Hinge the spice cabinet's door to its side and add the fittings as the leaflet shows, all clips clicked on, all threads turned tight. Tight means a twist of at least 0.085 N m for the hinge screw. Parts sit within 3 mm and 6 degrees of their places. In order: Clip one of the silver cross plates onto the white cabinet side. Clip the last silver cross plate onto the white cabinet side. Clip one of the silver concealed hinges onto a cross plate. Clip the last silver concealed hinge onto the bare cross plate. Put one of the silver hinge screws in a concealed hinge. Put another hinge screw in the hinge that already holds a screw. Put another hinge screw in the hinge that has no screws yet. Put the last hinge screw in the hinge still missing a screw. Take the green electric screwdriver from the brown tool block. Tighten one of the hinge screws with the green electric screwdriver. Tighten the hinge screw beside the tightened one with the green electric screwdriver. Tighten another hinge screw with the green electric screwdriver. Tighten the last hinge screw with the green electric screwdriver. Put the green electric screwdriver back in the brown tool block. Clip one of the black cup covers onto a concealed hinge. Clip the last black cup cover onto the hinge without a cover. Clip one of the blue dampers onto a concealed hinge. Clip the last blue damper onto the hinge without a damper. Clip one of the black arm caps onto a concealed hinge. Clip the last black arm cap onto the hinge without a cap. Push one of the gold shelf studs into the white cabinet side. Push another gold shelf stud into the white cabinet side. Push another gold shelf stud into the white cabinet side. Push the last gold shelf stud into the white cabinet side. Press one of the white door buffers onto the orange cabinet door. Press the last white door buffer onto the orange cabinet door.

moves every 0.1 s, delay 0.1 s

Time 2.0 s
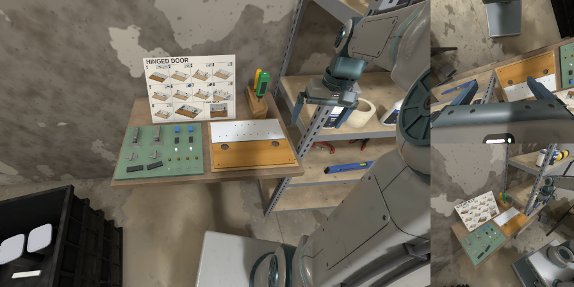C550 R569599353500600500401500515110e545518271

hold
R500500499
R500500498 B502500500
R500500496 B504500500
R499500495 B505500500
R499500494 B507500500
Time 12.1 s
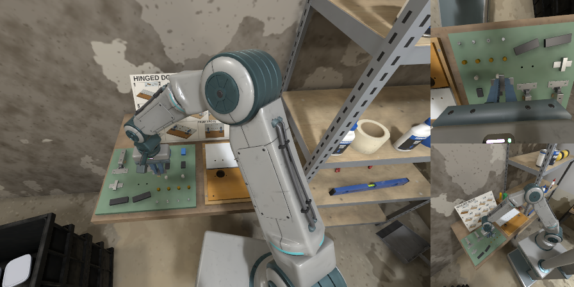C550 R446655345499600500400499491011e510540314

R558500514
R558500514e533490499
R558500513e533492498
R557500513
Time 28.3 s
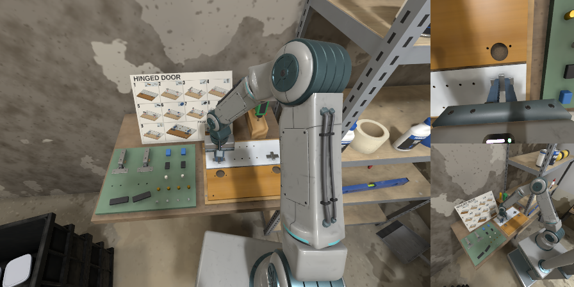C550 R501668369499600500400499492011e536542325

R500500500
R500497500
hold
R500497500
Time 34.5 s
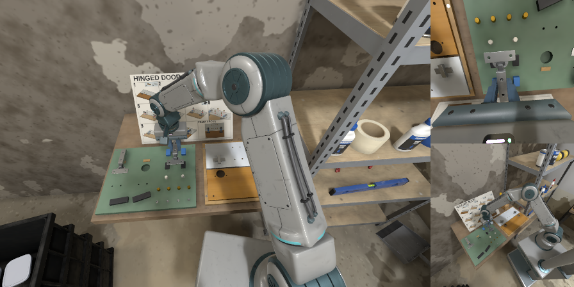C550 R461653370499600500400499492018e516547324

R560499498
R559499498
R559500498
R559500499e533489491
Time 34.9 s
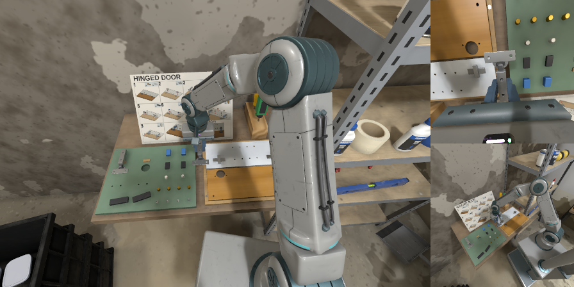C550 R485653370499600500400499492018e529539319

R560500499
R560500498
R559499498
R559499498
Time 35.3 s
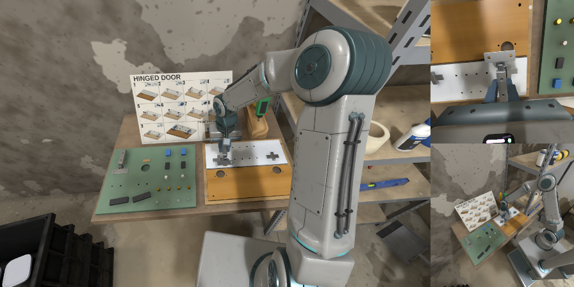C550 R506654370499600500400499492018e541535315

R560499499
R560500499
R559500498
R559502498
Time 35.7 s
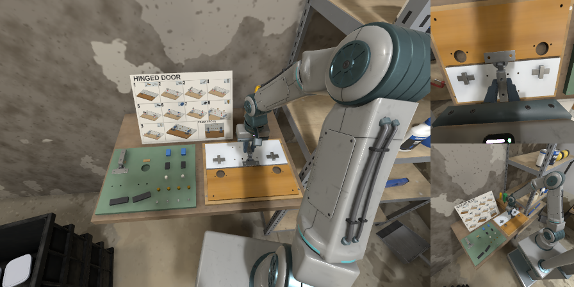C550 R533653369499600500400499492018e552533311

R558505498
R550512499499500500500
R539517499
R522517500
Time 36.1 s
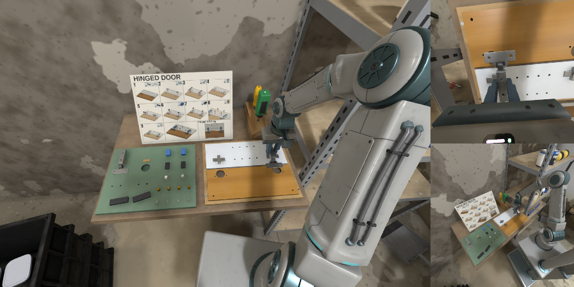C550 R553656369499600500400499492018e562534309

R509512500e509506505
hold
hold
hold
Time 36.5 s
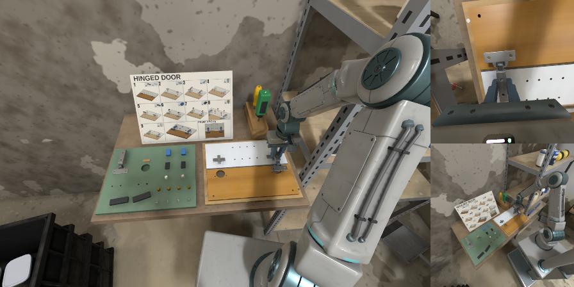C550 R559661369499600500400499492018e567536311

hold
hold
R500500500
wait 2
R500505500
R500510500
R500511500
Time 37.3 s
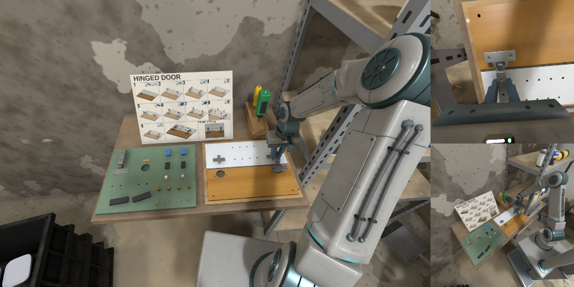C550 R559661369499600500400499492018e566537312

R500507500
R500505499
R500505500
hold
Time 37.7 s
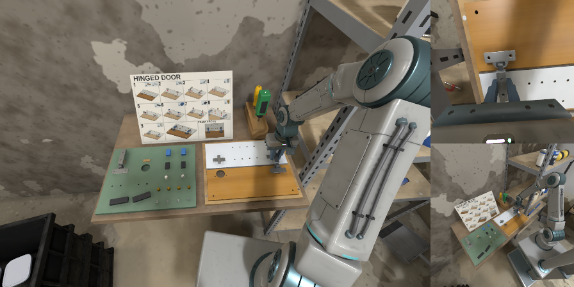C550 R559665369499600500400499492018e567538314

R500501500
hold
hold
R500502500
R500504500
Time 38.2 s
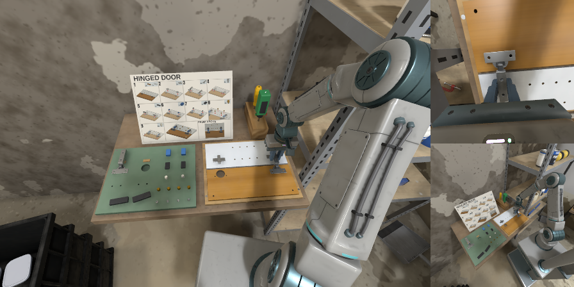C550 R559666369499600500400499492018e567539314

R500505500
R500505500
hold
hold
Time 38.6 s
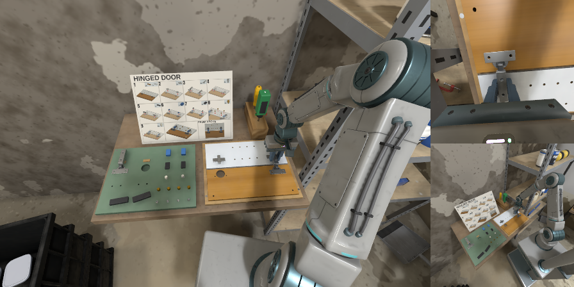C550 R559667369499600500400499492018e567540315

R500502500
R500500500500500500512
hold
hold
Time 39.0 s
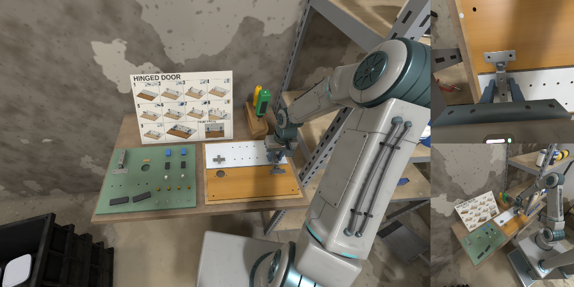C550 R559667369499600500400499492030e567540315

hold
R500491500
R498482500500500500507
R485474500
R470473500
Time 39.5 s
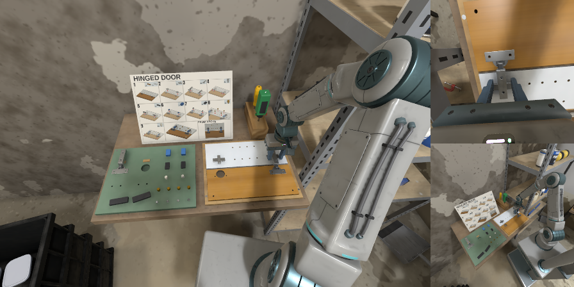C550 R559664369499600500400499492037e566538313

R454480501
R446490500
R442498500
R441500500
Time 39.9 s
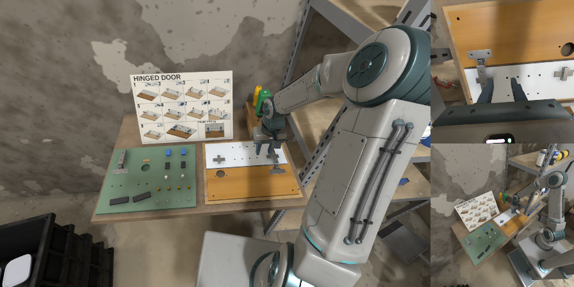C550 R543656369500600500400500492037e558534311

R441500501
R441500501
R442500501
R442500500e476507510
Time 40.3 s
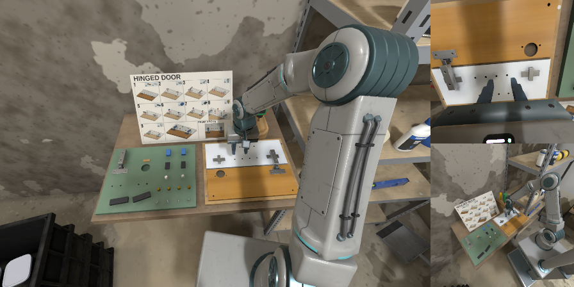C550 R522656369500600500400500492037e546534314

R442499500
R441500501
R441500501
R441500501
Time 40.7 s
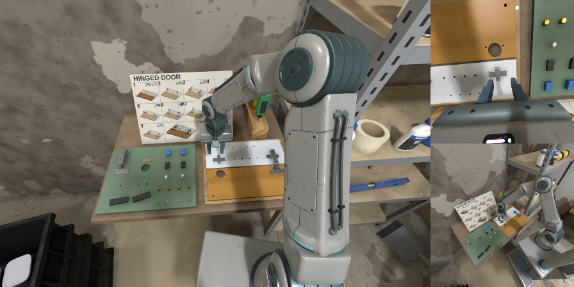C550 R495656369500600499400500492037e535538318

R442500500
R441500500
R441500500
R441500500
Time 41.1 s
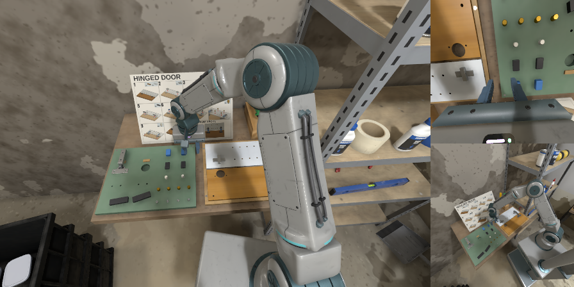C550 R474656369500600499400500492037e522543322

R442500500
R442500501e467523507
R441500501e466526506
R441501500e464528504
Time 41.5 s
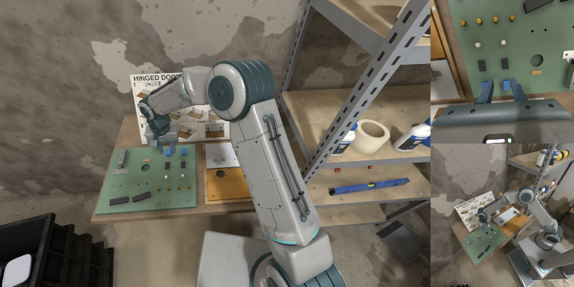C550 R447656369500600499400500492037e508551325

R441501500e462530501
R442500500e461534500
R442501500e460540497
R442503500e459547495
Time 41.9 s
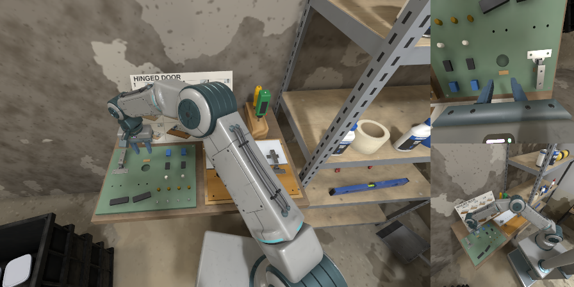C550 R426656369500600499400499492037e492564326

R448508500
R458512500
R476512500
R491509501501500501500
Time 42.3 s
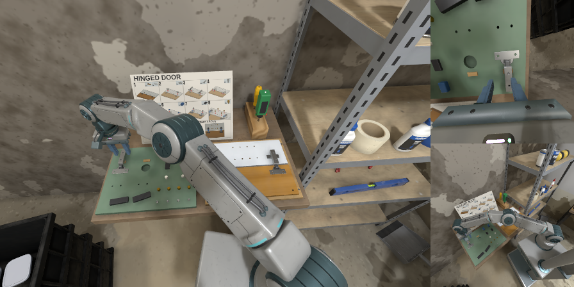C550 R402659368500600498400500492037e476584323

R499504501
hold
R500500500
hold
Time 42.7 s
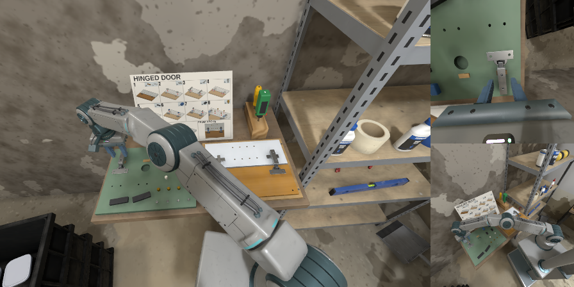C550 R400661369499600499400499492037e474588323

hold
hold
R500505500
R501510500
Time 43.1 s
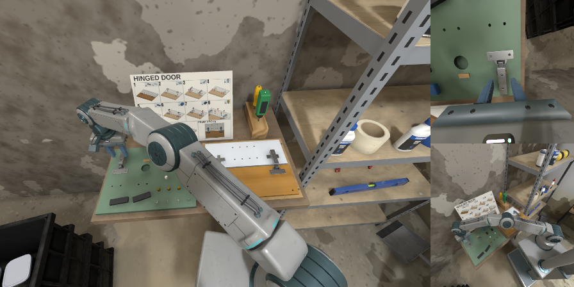C550 R400661369499600499400499492037e474588323

R501513500
R500511501
R500510500
R500509500
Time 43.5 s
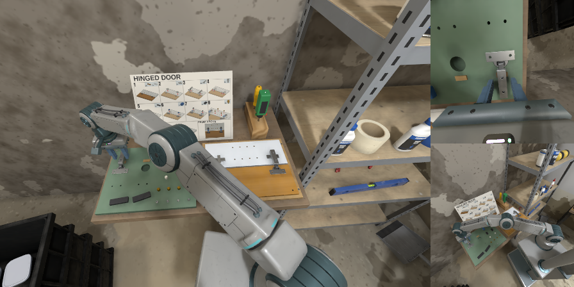C550 R400666369499600499400499492037e474590323

hold
hold
hold
R500500500500500500462
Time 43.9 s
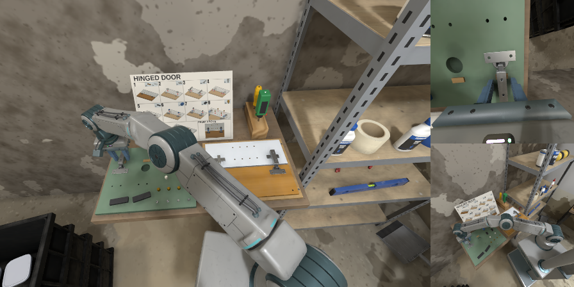C550 R400668369499600499400499492037e474591323

hold
hold
hold
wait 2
R500492500
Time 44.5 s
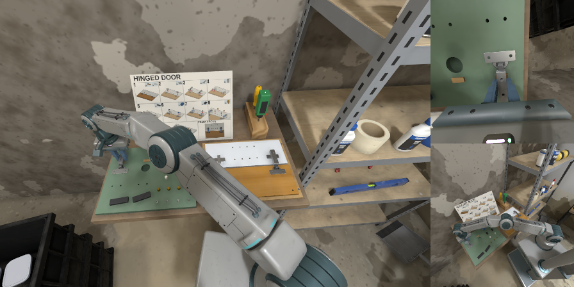C550 R400668369499600499400499492018e473591323

R502483500
R510470499
R522465499
R537469499
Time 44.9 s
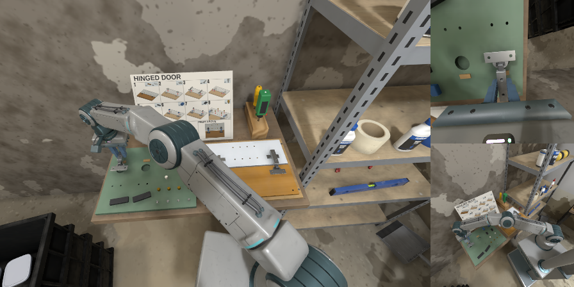C550 R403660369499600499400499492018e475586323

R549481498
R556492497
R557497496
R556499496e540465500
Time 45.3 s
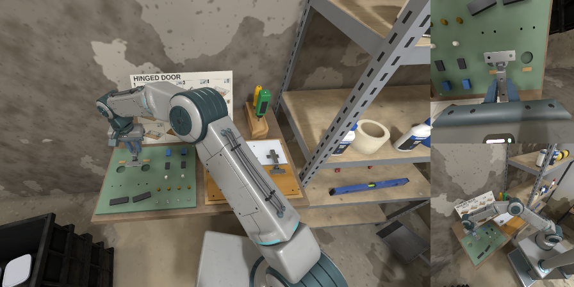C550 R422653368499600500400499492018e490565324

R556499496e539470499
R557499497
R557499497
R556499497
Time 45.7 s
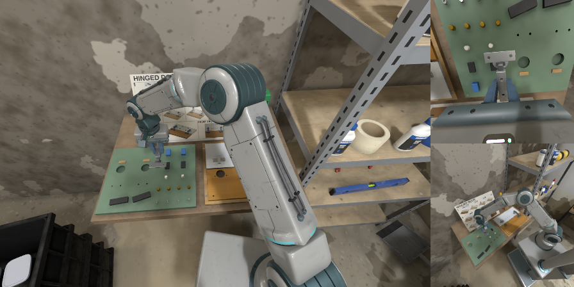C550 R442653367499600500400499492018e506551324

R556500497
R556500497
R556499497
R556499497
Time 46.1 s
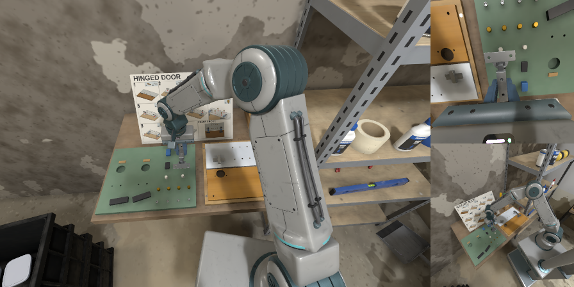C550 R467653366499600500400499492018e519542320

R556500496
R556503496
R554506497e529492495
R545512497
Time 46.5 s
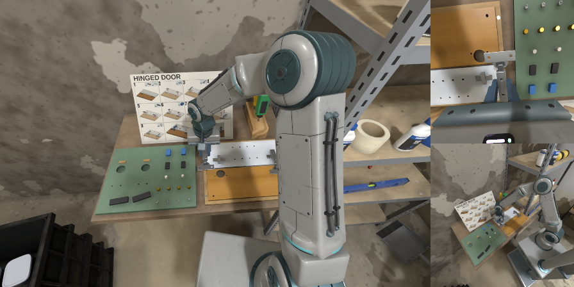C550 R490654364499600500400499492018e531536316

R534517498
R518516499
R507511500
hold
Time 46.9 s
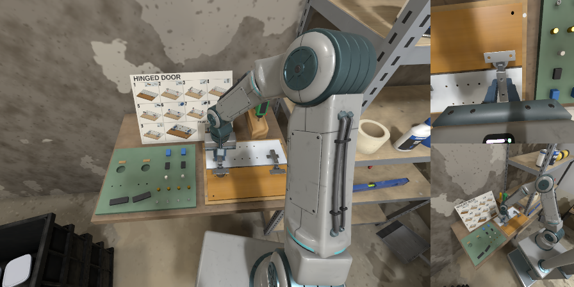C550 R502660364499600500400499492018e538536316

R500501500
hold
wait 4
R500505500500499500500
R500510499
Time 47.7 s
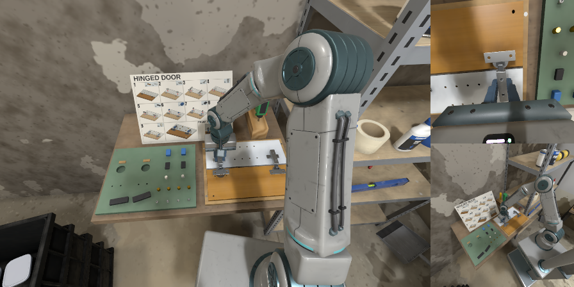C550 R502661364499600500400499492018e538537317

R500510499
R500507500
R500505500
R500505500
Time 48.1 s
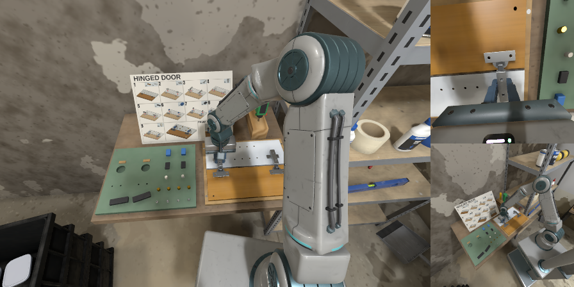C550 R502665364499600500400499491018e537538319

hold
R500501500
hold
hold
R500502500
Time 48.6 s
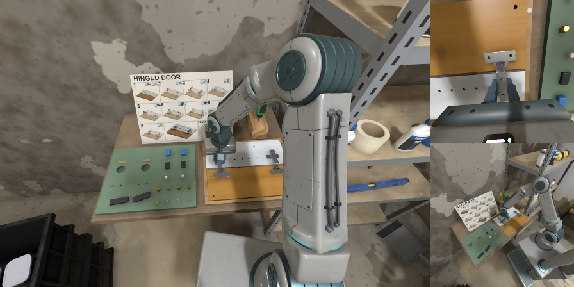C550 R502666364499600500400499491018e537539320

R500504500
R500506500
R500505500
hold
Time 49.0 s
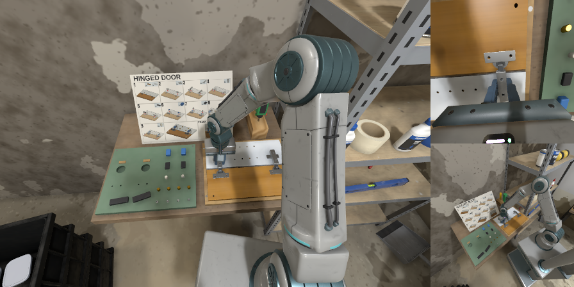C550 R502667364499600500400499491018e536540321

hold
R500502500
R500500500500500500512
hold
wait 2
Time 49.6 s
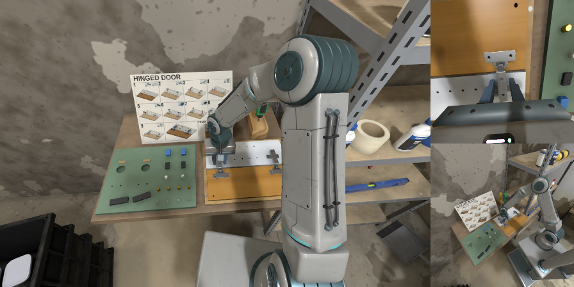C550 R502667364499600500400499491030e536540321

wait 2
R500491500
R499483499500500500495
R490475492
R478474483
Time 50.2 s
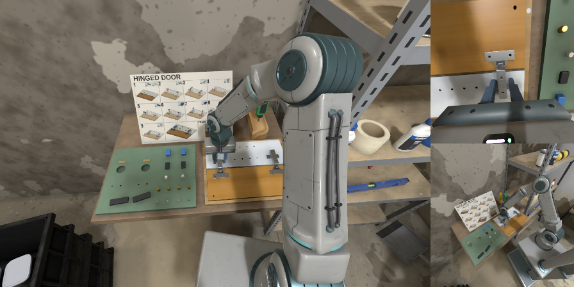C550 R502664364499600500400499491025e537538319

R465480475
R458490470
R454497467
R454499467
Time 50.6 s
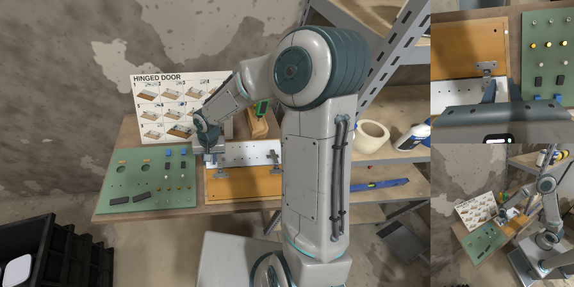C550 R489656355499600500400499491025e531533312

R454499466
R454500466
R454500466500501500500
R454501467
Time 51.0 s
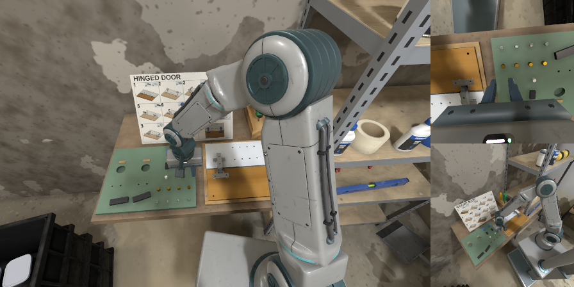C550 R473656343500600500400500491025e521533308

R454503467
R456507468
R464515473
R473520480
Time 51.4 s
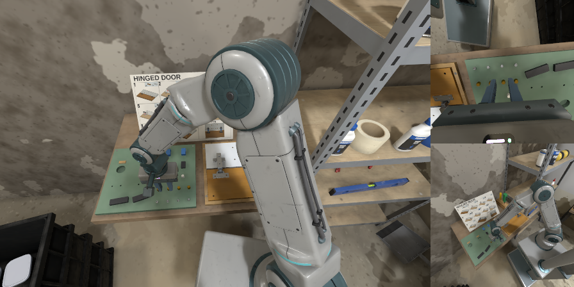C550 R455657329500600500400500492025e509535305

R486518490e485512506
R494511497
R500505500
hold
